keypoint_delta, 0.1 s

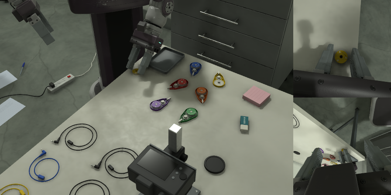R -327 606 940, 43 90 -12, -27 26 93, 94. L -68 755 947, -41 74 -53, -79 0 61, 38. Camera 777, -3 69 73, 100 4 0

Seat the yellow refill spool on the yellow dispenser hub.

R500500500500500500500500500 L500500500529500477469500523
